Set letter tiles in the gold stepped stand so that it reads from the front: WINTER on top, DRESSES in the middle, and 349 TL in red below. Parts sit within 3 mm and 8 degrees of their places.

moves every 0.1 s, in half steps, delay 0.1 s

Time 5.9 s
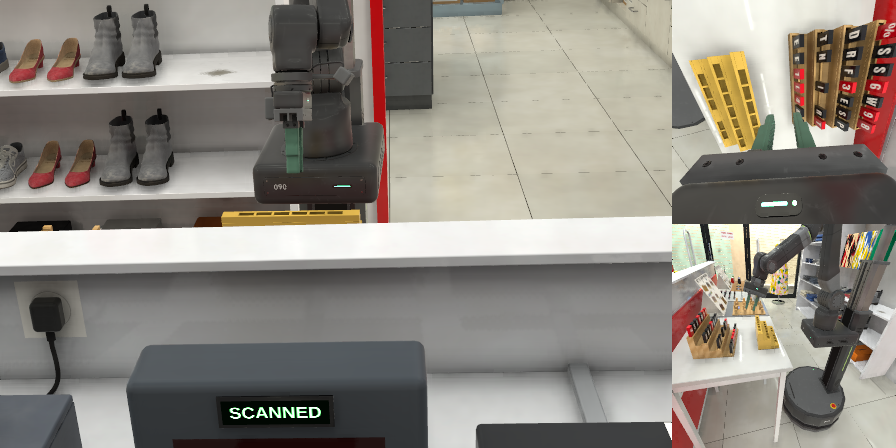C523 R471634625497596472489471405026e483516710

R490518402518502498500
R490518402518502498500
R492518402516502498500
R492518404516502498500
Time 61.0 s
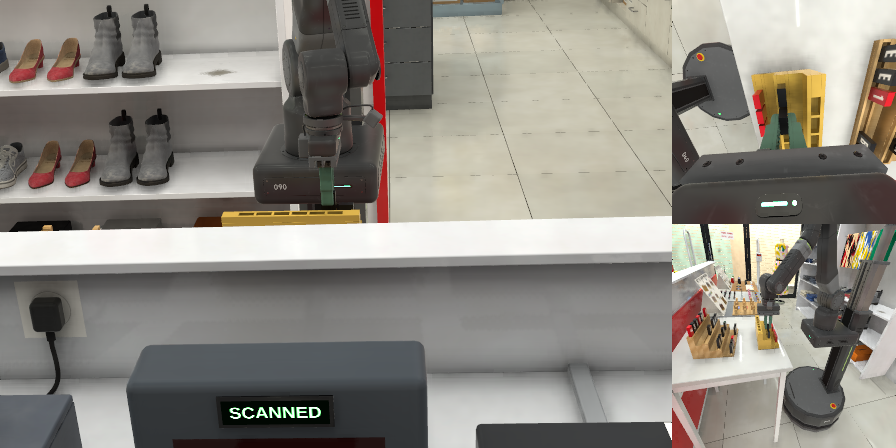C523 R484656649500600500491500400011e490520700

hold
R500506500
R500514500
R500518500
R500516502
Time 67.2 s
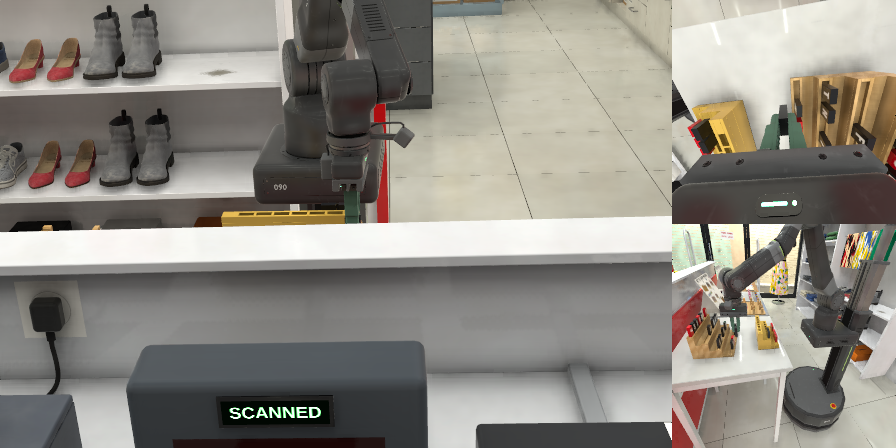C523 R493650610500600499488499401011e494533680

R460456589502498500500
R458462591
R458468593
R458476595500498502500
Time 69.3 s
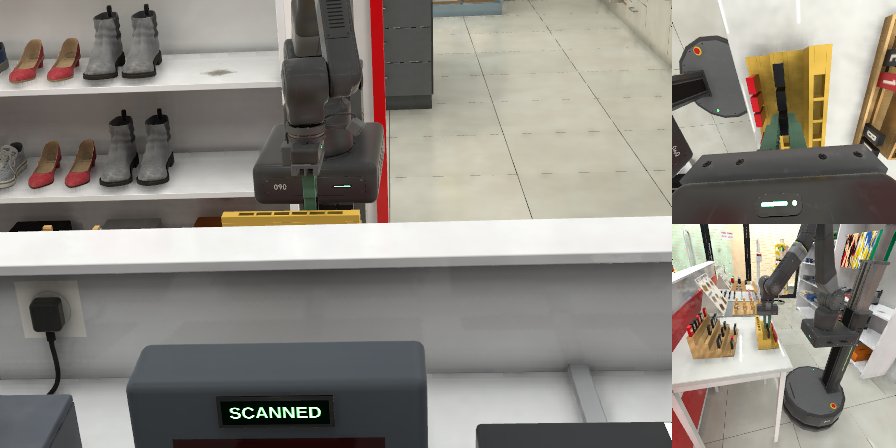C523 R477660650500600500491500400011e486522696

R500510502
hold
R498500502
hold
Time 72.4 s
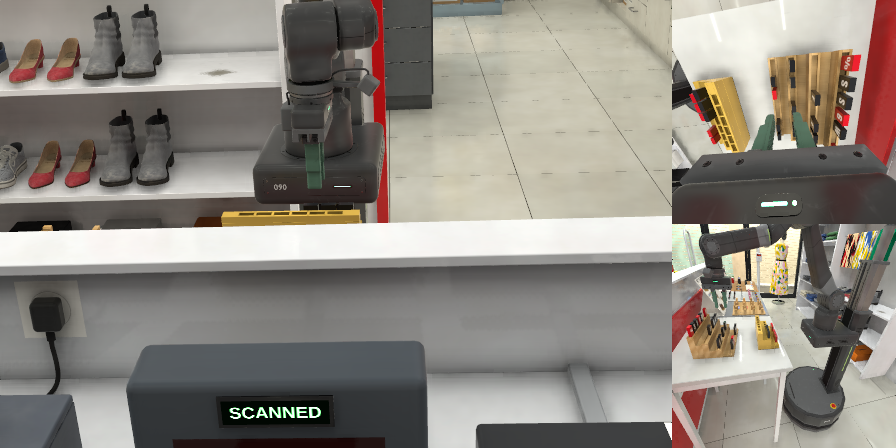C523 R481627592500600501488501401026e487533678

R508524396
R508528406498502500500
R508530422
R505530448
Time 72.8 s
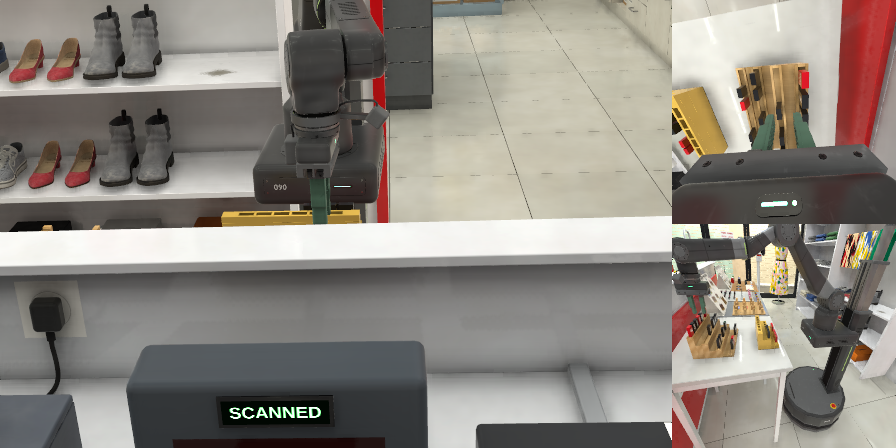C523 R483632570500600501487500401026e489551660

R503536476
R500528494
R500514502
hold
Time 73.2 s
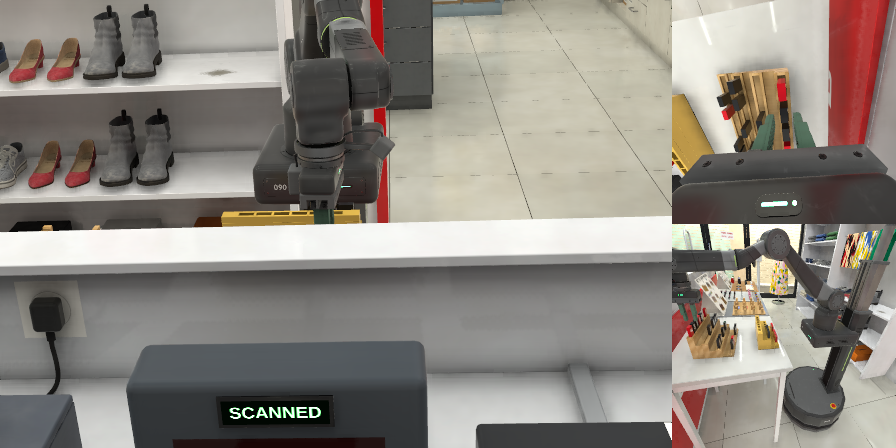C523 R484639563500600500487500401026e490561653

hold
hold
R498512502
R498526502
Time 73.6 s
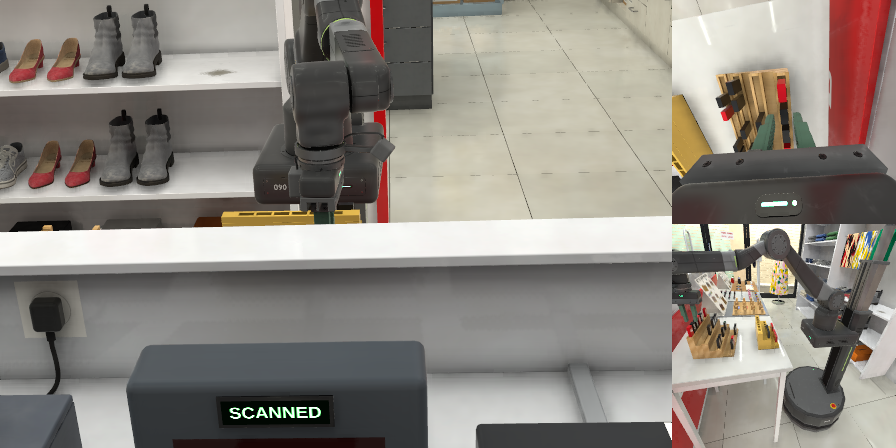C523 R484640563500600500487500401026e490561653

R498534502
R500532502
R500520504
hold
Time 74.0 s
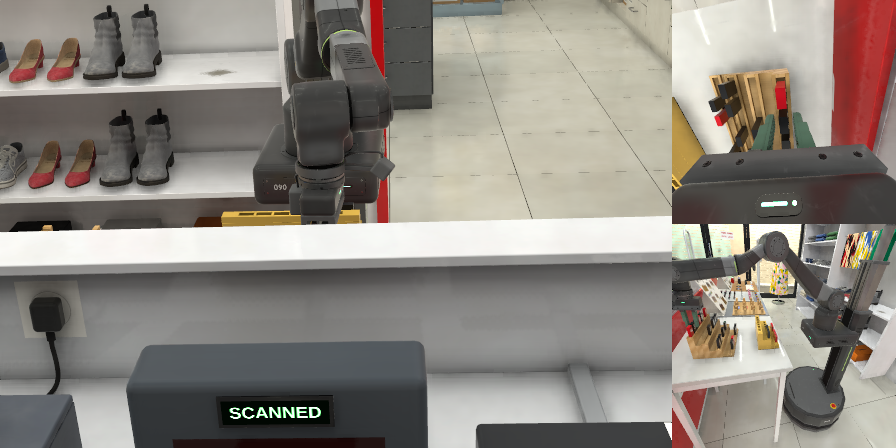C523 R484647563500600500487500401026e490563652

R500496502
R500498502500500498481
hold
R498498502500500500500
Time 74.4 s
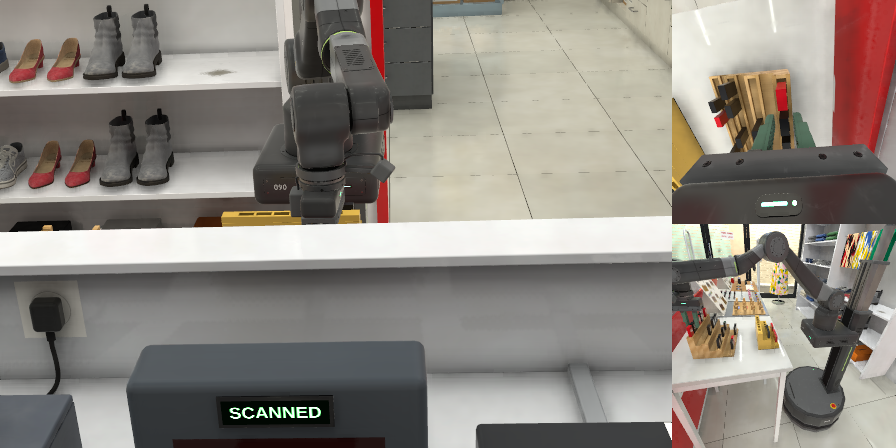C523 R484647563501600500487500401026e490563652

hold
hold
hold
R500494502
R500480502
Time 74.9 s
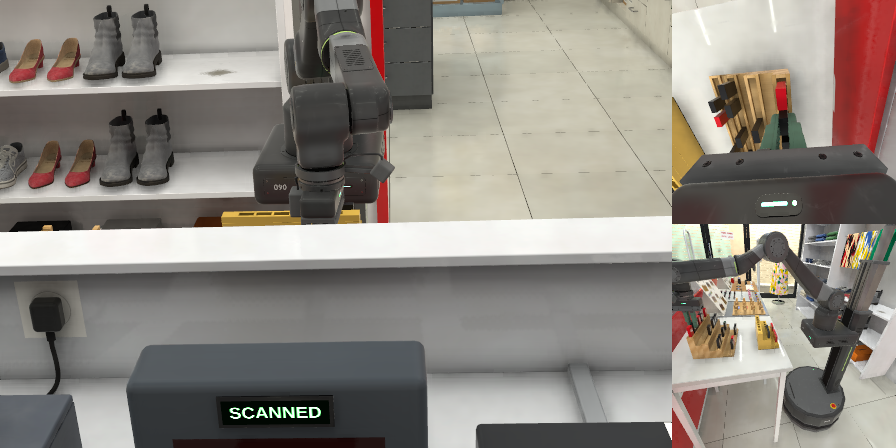C523 R484647563500600500487500401011e490563652

R498464506500500500504
R493458526
R491460550
R486466578
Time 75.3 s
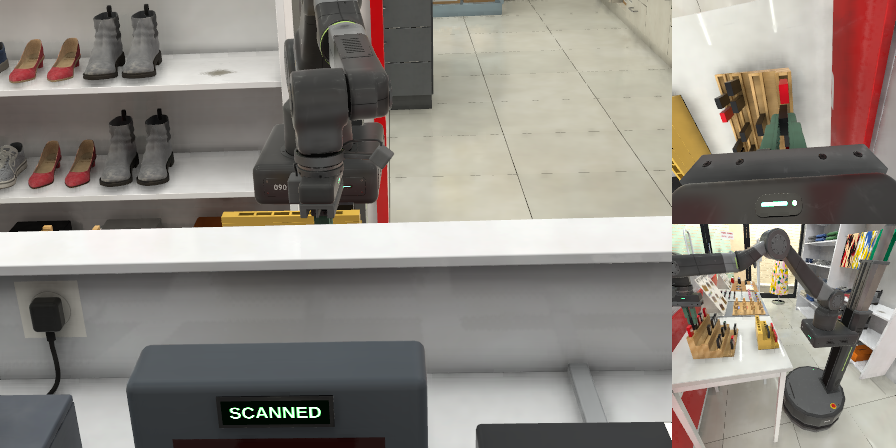C523 R483642565500600500487500401011e490559655

R482476596500498500500
R480482604
R480486606
R480490606502498500500
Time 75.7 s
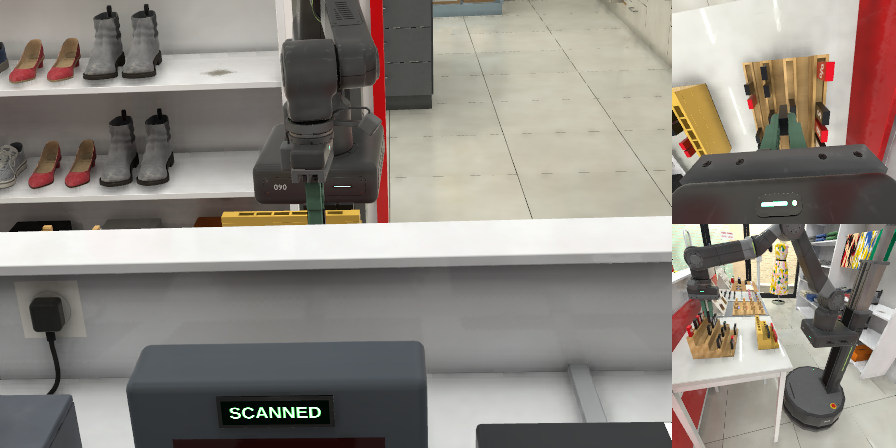C523 R480636583500600499488499401011e487541669

R480492608
R480494608
R482494606500498500500
R482498606
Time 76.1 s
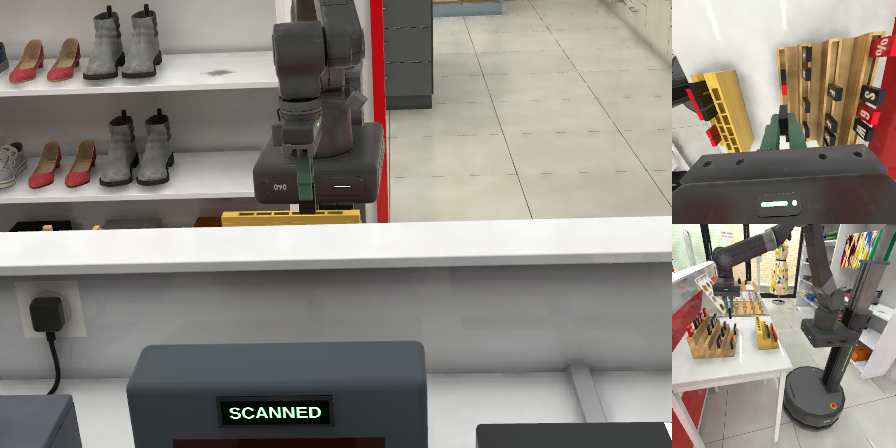C523 R476635606500600500489500401011e485528685

R480500606
R480504606
R482508604502498500500
R482518602
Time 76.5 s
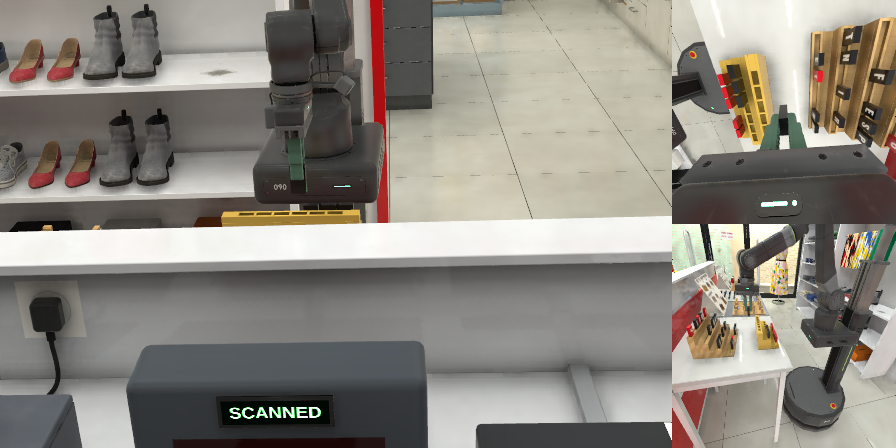C523 R472635629501600499489499401011e483519701

R484530594
R486548572
R491562546500498500500
R496564522
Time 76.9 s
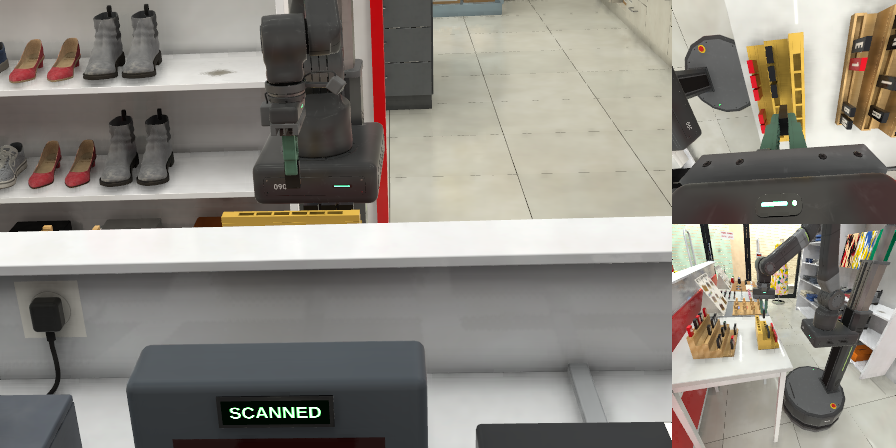C523 R469642648501600500490500400011e482516710

R500558508
R500544502
R500530502
R500516502
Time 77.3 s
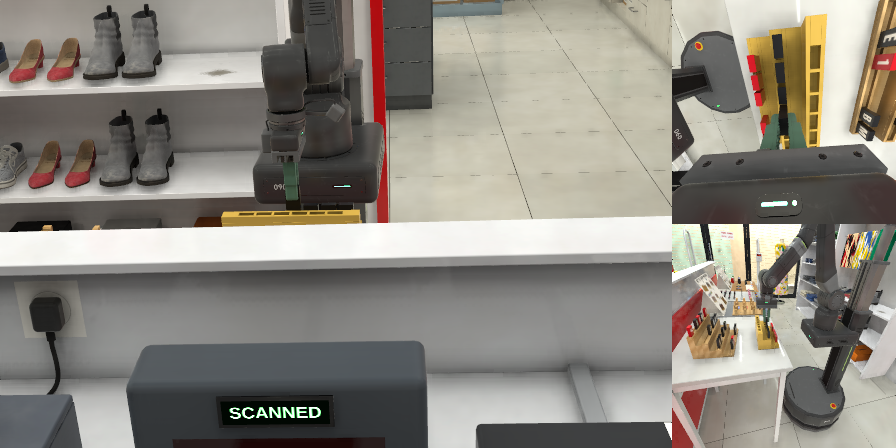C523 R469654651501600500491500400011e482519701

hold
hold
hold
R500504500
R500512500500500502500
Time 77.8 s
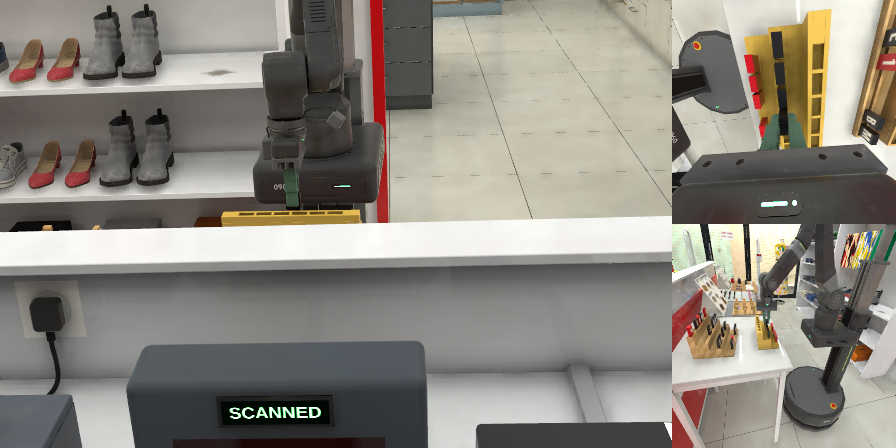C523 R469657651501600500491500400011e482520699

R500516500
R500516502
R500518502
R500518502
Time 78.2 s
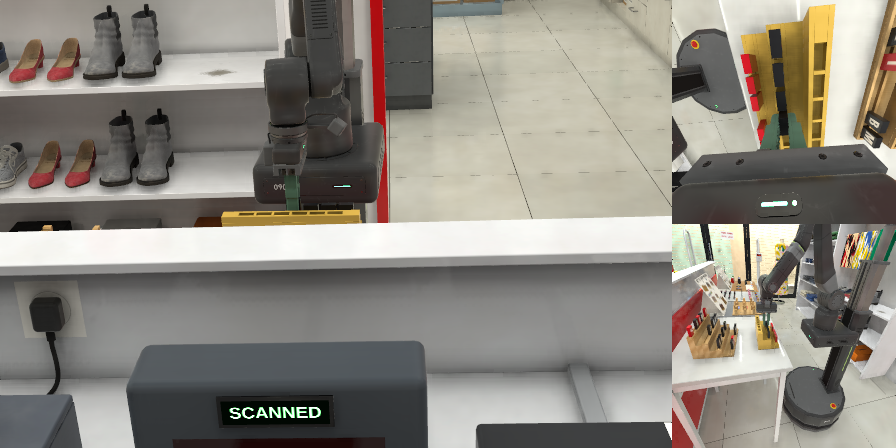C523 R469660651500600500491500400011e482522696

hold
R500502502
hold
hold
R500500502500500500515
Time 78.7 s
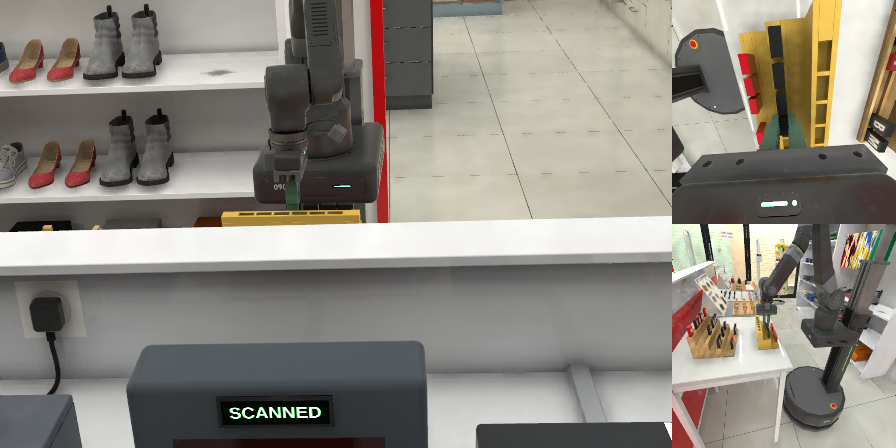C523 R469662651500600500491500400011e483523694

hold
hold
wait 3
R500496502
R500480502
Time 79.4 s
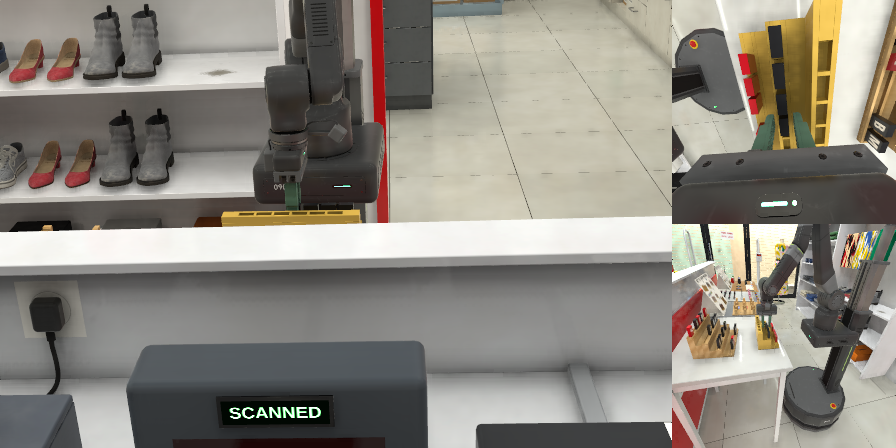C523 R469662651500600500491500400026e483523694

R500458500
R500430500
R500410496
R500398488500502500500
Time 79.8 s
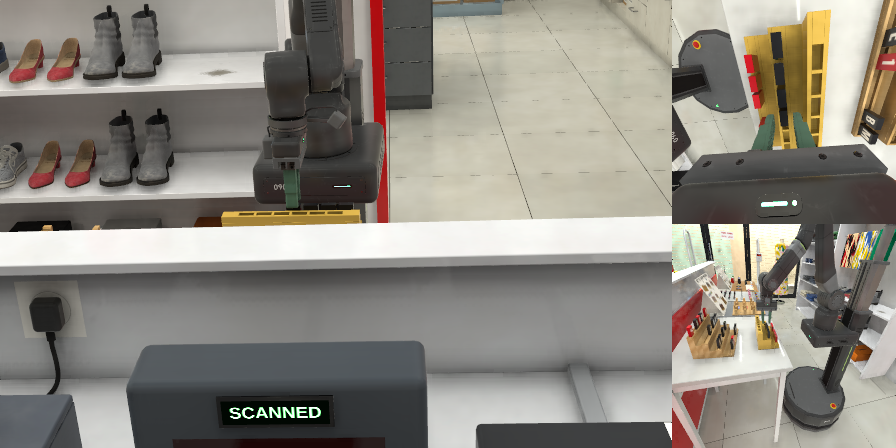C523 R469654651500600500491500400026e482519702

R500398478
R503406460
R505420438
R508442416500502500500
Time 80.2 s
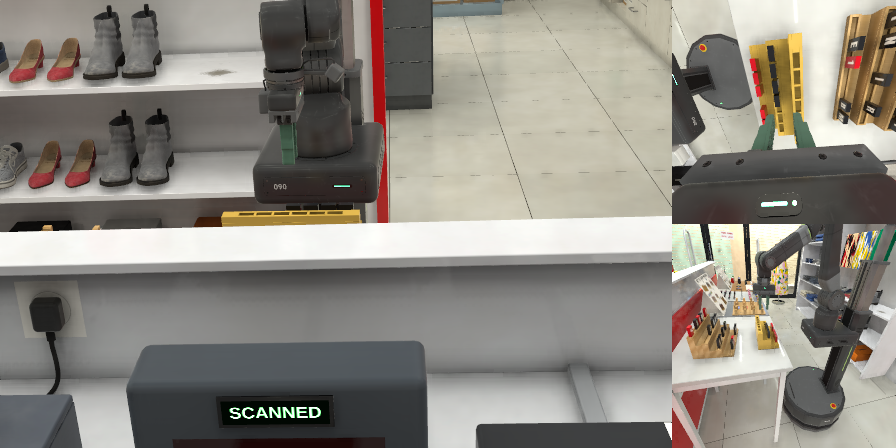C523 R469632645500600500490500400026e481514715

R508464402
R508484396
R508496394
R508504394500502500500
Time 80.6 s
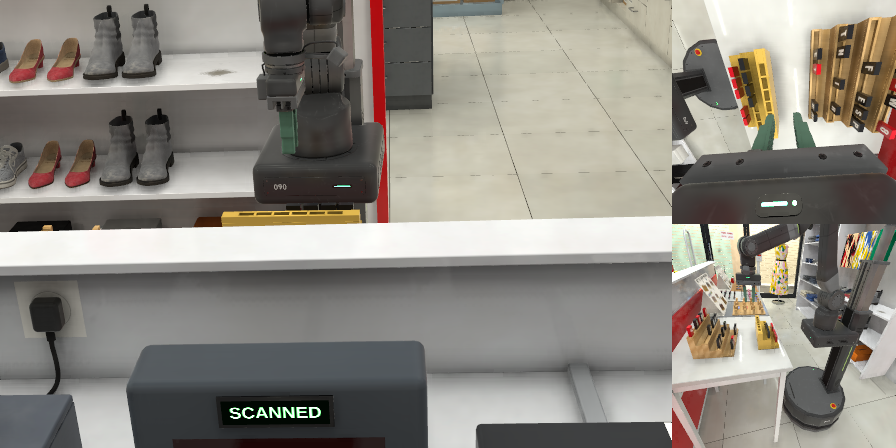C523 R470623625500600500489500401026e482518704

R508508394
R508514396
R508516396
R506518396498502500500
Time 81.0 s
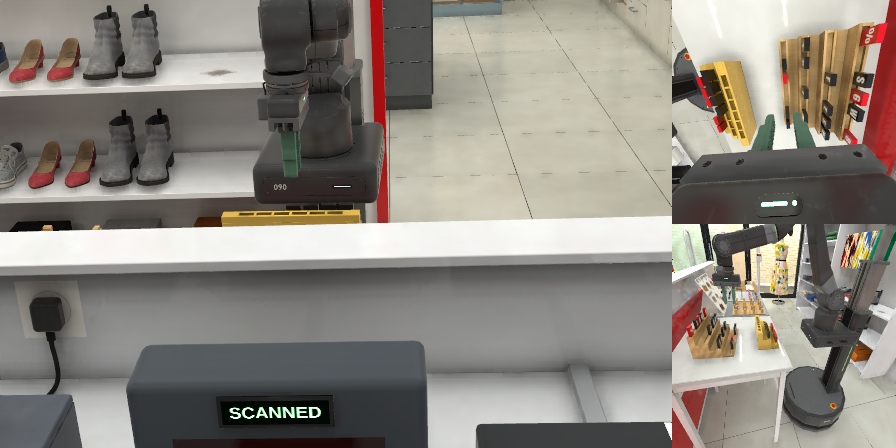C523 R472625602500600501489501401026e483528685

R506520396
R508522398
R508526402
R506528414498502498500
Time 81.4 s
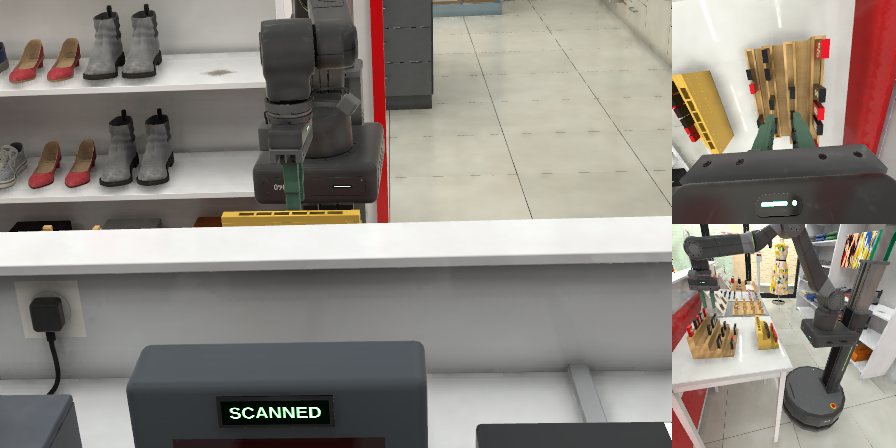C523 R473630579500600501488500401026e484543667

R505530432
R503534462
R500534488
R500520502
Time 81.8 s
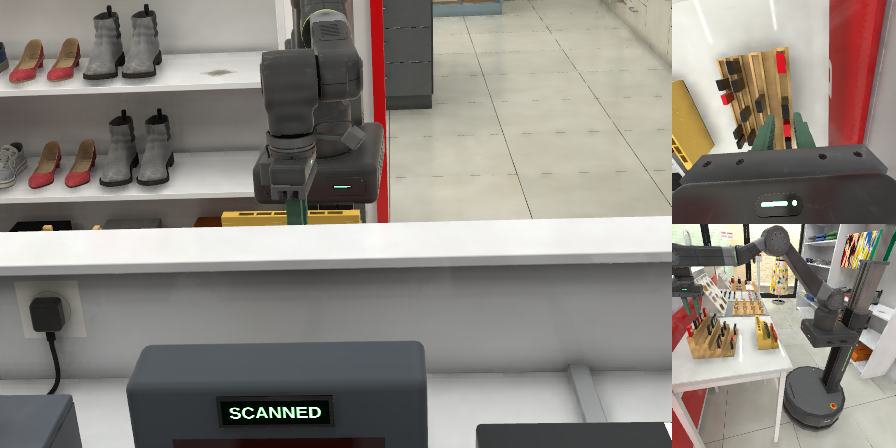C523 R474637564500600500487500401026e485559654

hold
R500500502
hold
hold
hold
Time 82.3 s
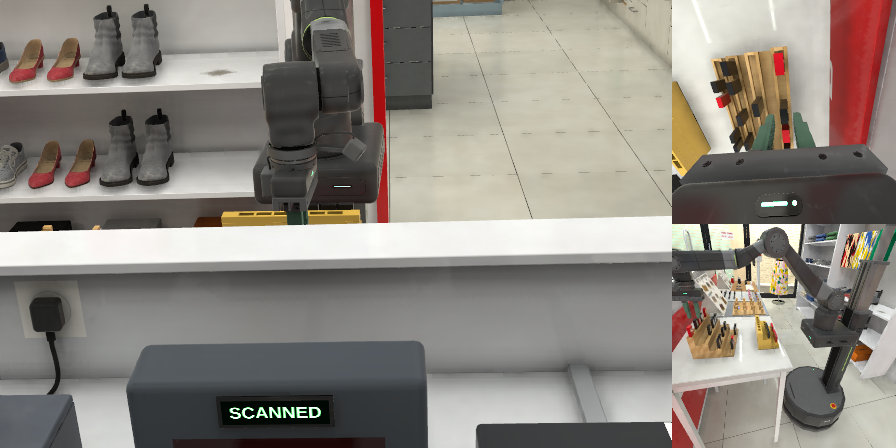C523 R474640564500600500487500401026e485560654

R500512502
R500526502
R498534502
R498530502
R500518504
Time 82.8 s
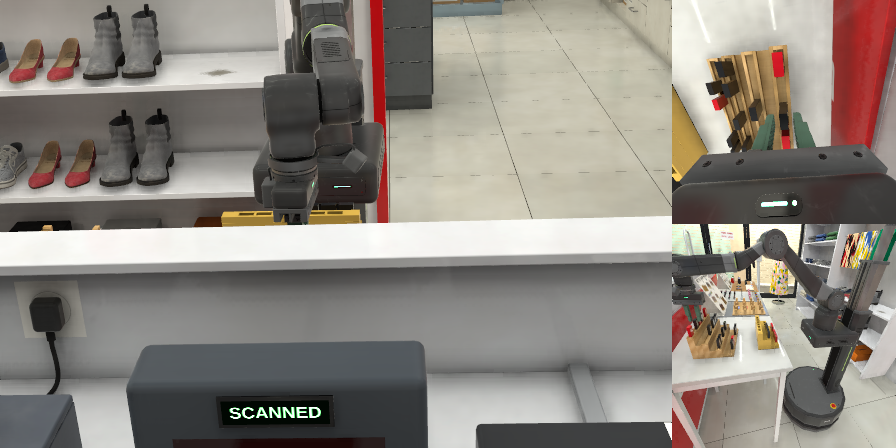C523 R474645564500600500487500401026e485561653

R500506502
R500498502
R500498502500500502481
hold
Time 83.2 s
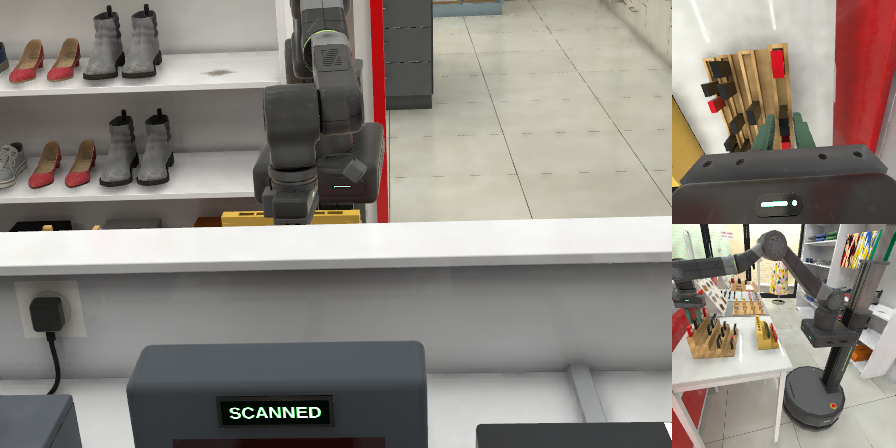C523 R474647564500600500487500401026e485562652

R500498502500500500500
hold
hold
hold
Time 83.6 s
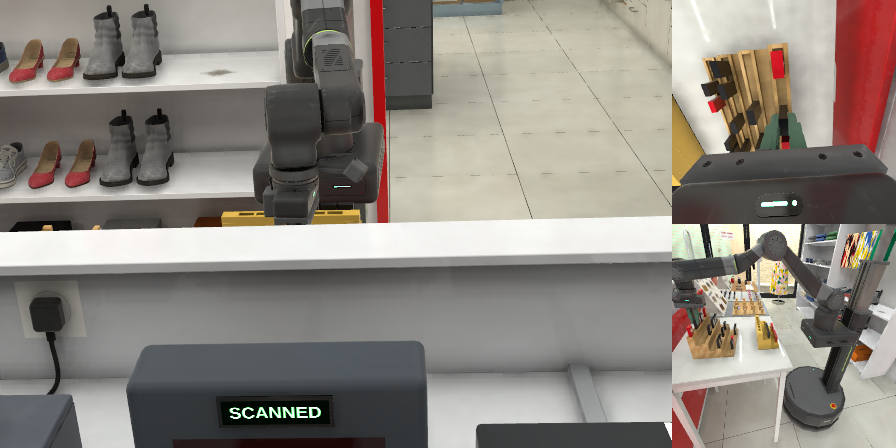C523 R474647564500600500487500401011e485562652

R500496502
R500480502500500500504
R498464506
R495458526
R491460550
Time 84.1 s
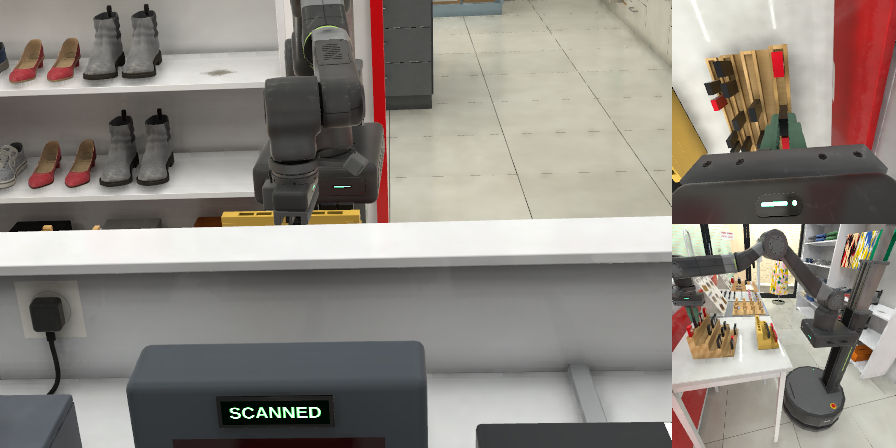C523 R474644564500600500487500401011e485560653

R486466576500498500500
R484476596
R484482606
R482486606
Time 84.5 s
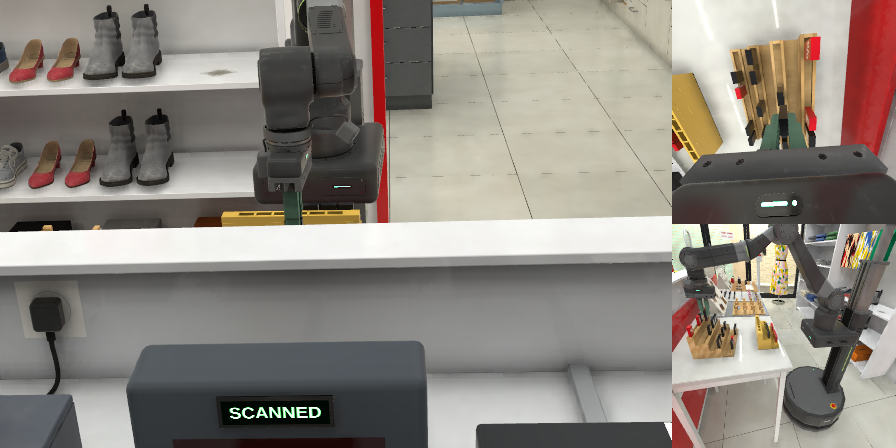C523 R472637579500600500488499401011e484545665

R482490606502498500500
R484492606
R484492606500498500500
R482494606
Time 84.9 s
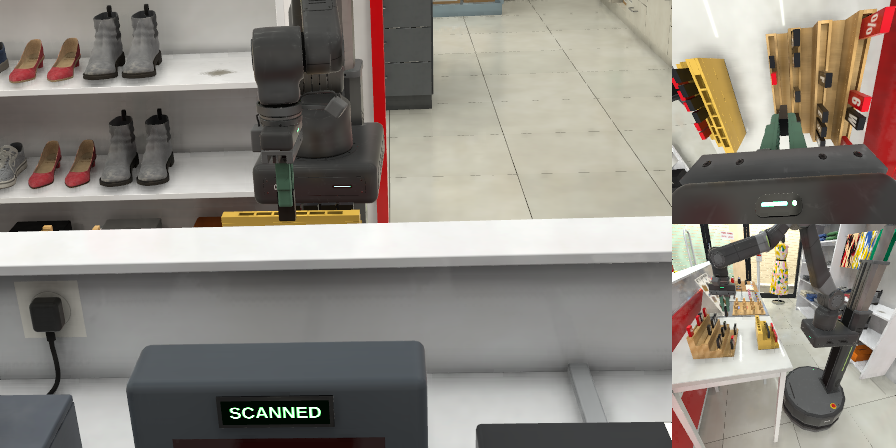C523 R469635601500600500489500401011e482530681

R482498606
R482500606502498500500
R484504606
R484508604
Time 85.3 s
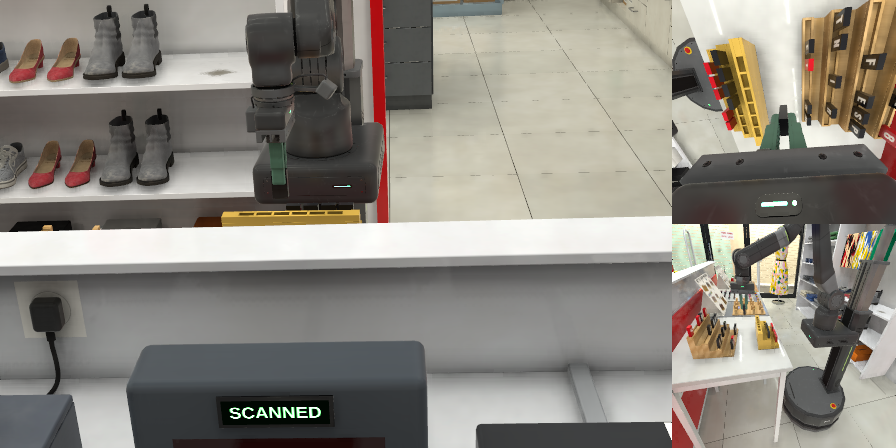C523 R465635624500600499490499401011e480521697

R484518600
R484530594500498500500
R488548572
R493562546
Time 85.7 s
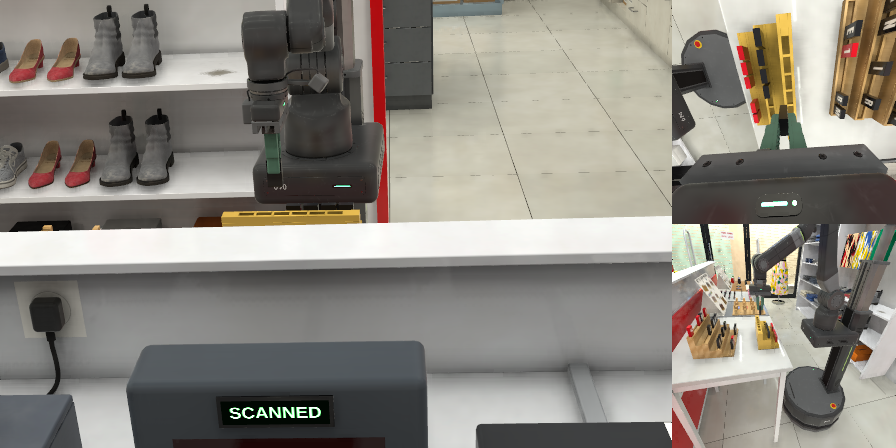C523 R462639645500600499491499400011e479516710

R496566520
R498558506
R500544502
R502530502
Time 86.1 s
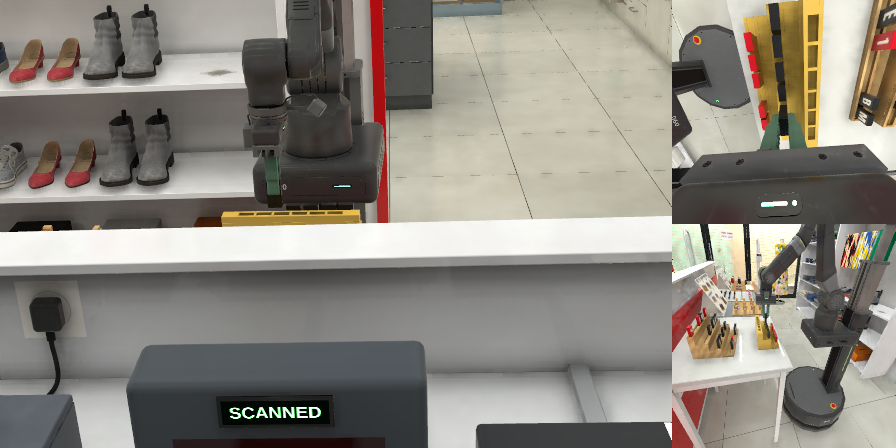C523 R461652651500600500491500400011e478518703

R500514502
R500504502
hold
hold
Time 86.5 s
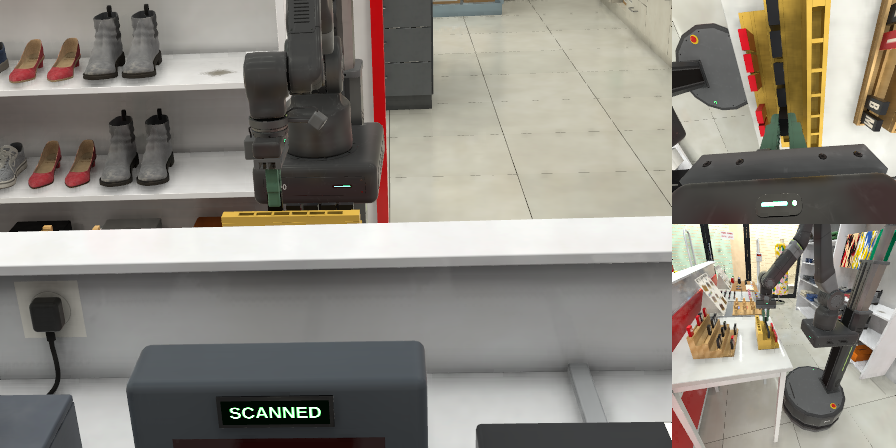C523 R461656651500600500491500400011e478520699

R502506500
R502512500
R502516502
R500516502
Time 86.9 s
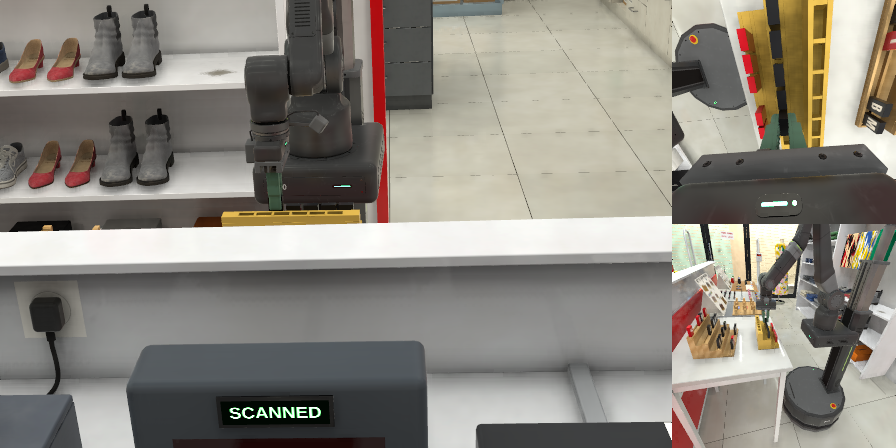C523 R461658651500600500491500400011e478521697

R500516502
R500516502
R500510502
hold
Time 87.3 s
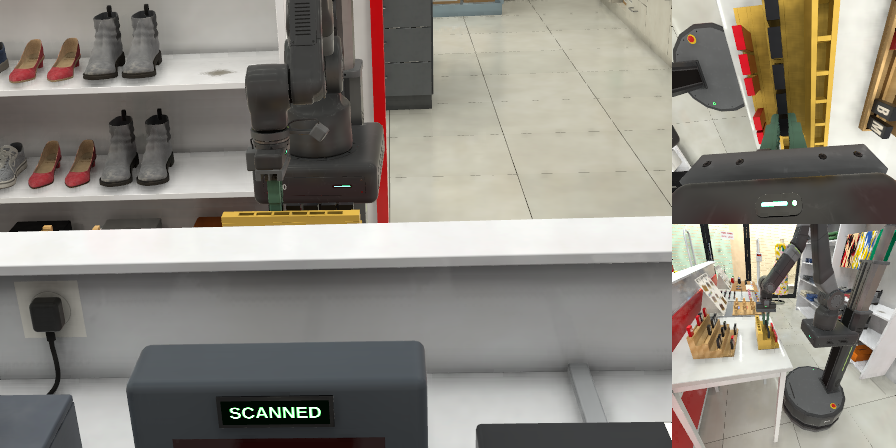C523 R461662651500600500491500400011e478523694

R500500502
hold
hold
hold
R500500500
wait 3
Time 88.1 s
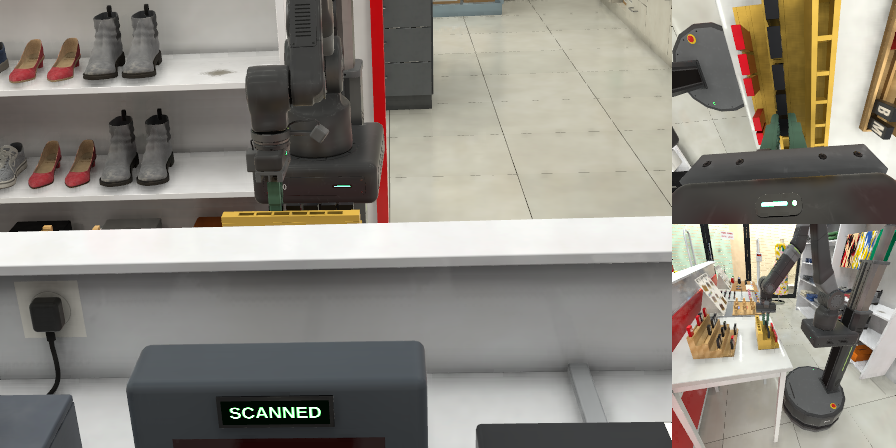C523 R461662651500600500491500400011e478523693

R500502502500500500515
hold
hold
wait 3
R500488502
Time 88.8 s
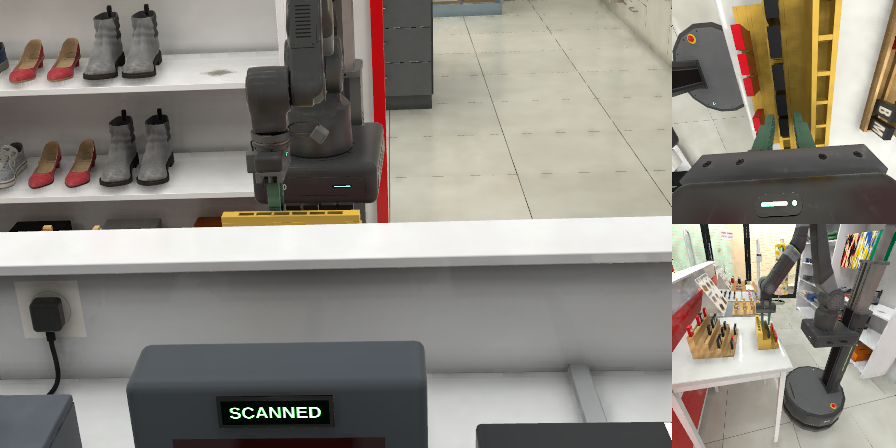C523 R461663651500600500491500400026e478523693

R500472500
R500448500
R502424498
R506412494
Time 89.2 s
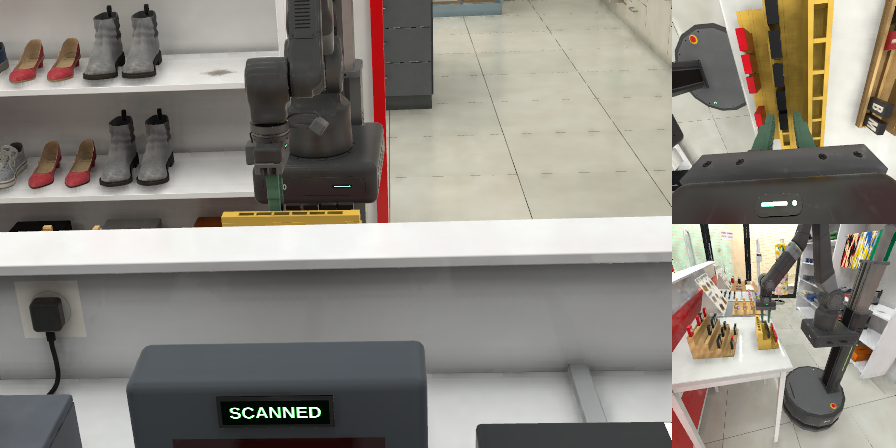C523 R461657651500600500491500400026e478520698

R510410486
R519426470500502500500
R527454453
R535484437502502500500
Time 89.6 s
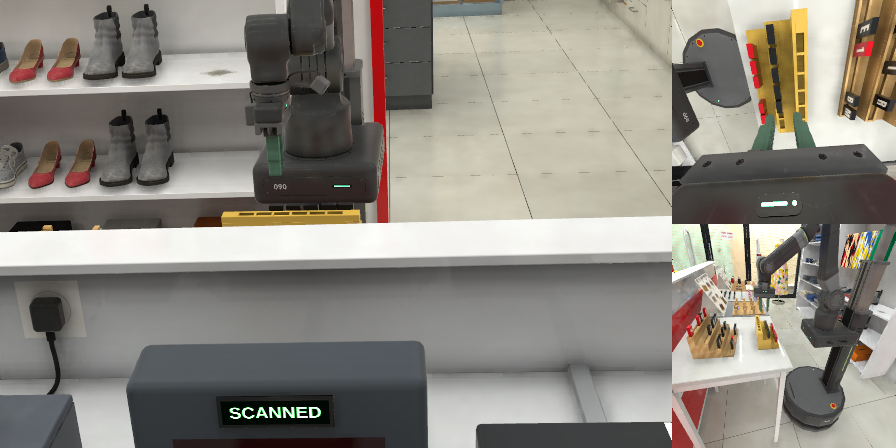C523 R463639648500600499490499400026e480515712

R544510423
R548528417500502500500
R548538419
R546544423
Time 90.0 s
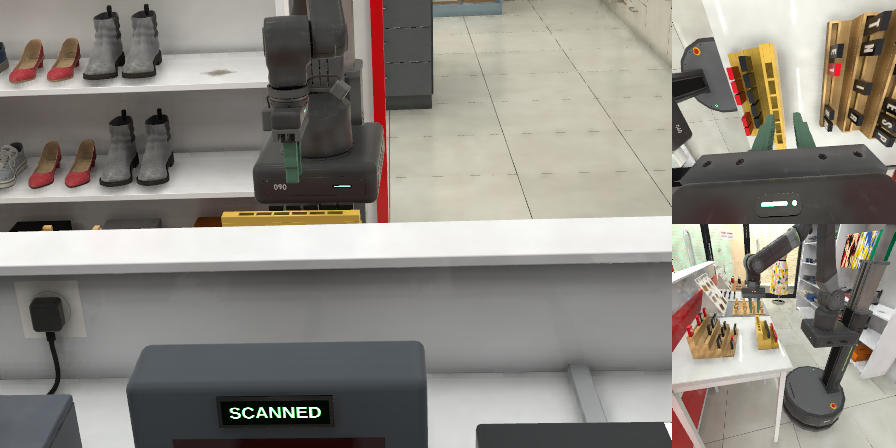C523 R472639632500600501489501401026e483520700

R544548423498502500500
R542550425
R542552427
R539554433498502498500
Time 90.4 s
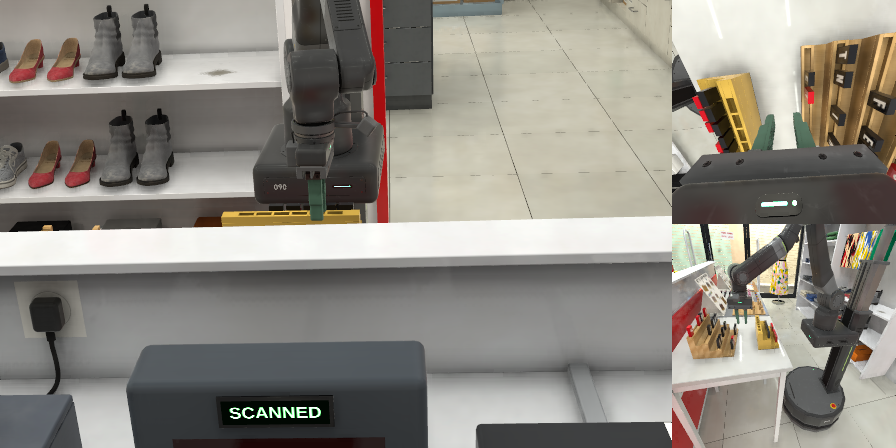C523 R481650614499600501488500401026e488529683

R533554443
R521550462
R510542484
R502528498
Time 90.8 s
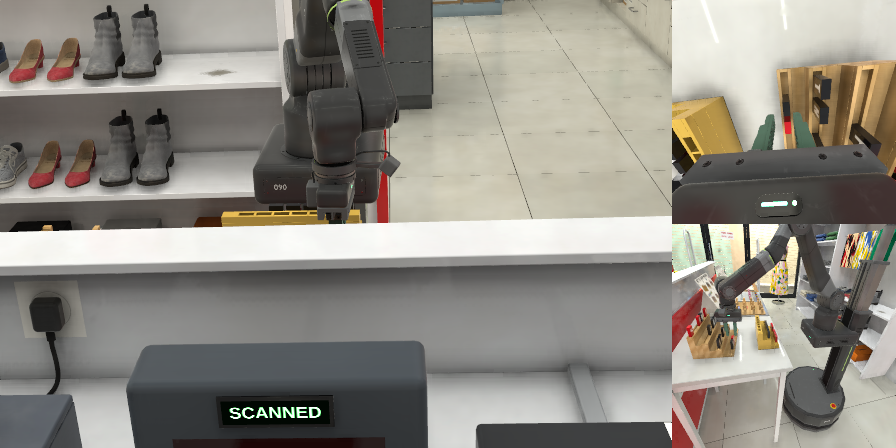C523 R488662602500600500487500401026e493541671

R498512502500500500500
R498502502
hold
hold
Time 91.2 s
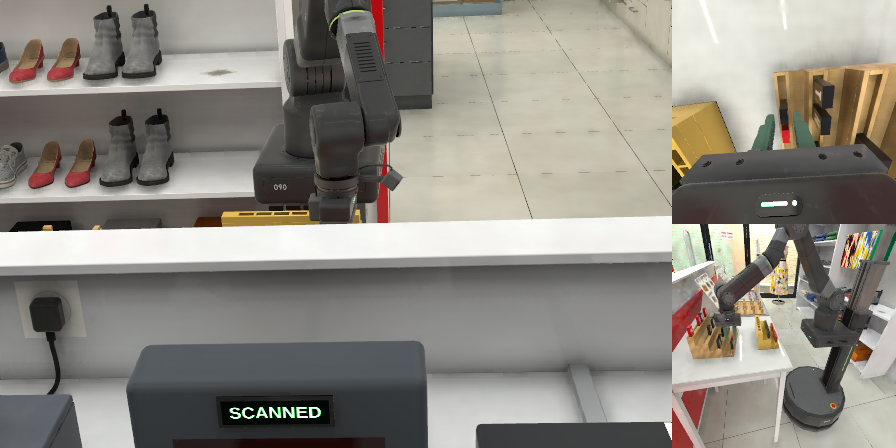C523 R489666601500600500487500401026e493543668

R498512502
R498528502
R500534502
R500530502
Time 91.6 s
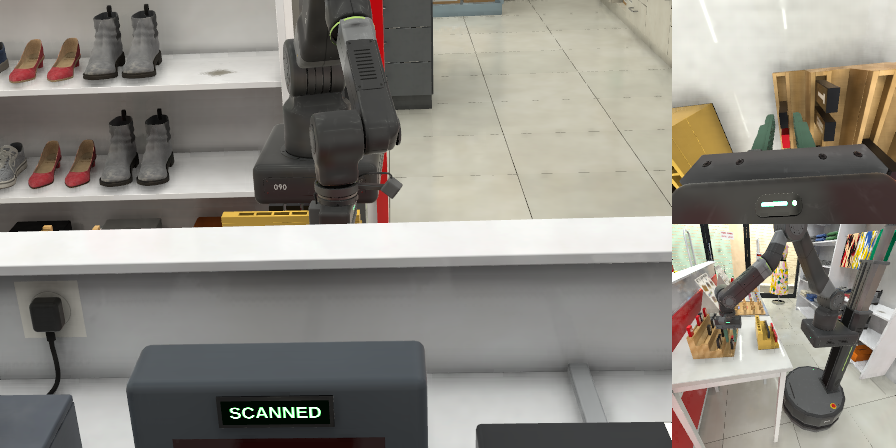C523 R489670601500600500487500401026e493544667

R500518504
hold
hold
R498498500498500500481
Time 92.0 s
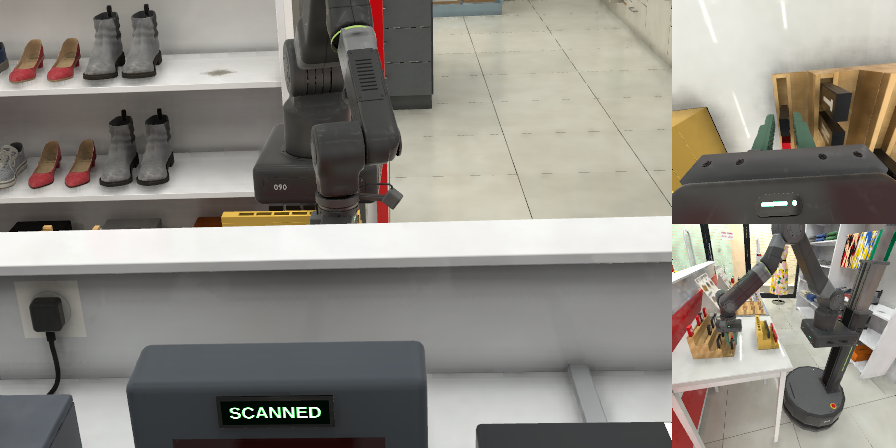C523 R489673602500600500487500401026e494547665

hold
R500498502
hold
hold
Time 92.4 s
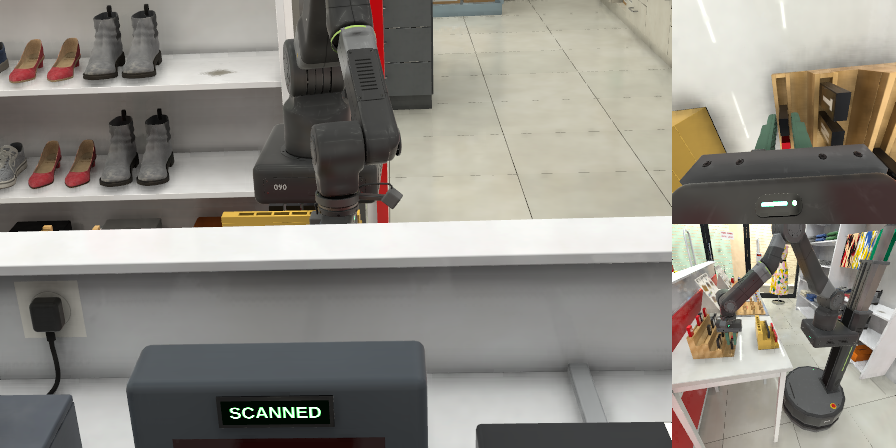C523 R489673601500600500487500401012e494547665

hold
R498496502
R498480502
R498460502500500500504
R498434506
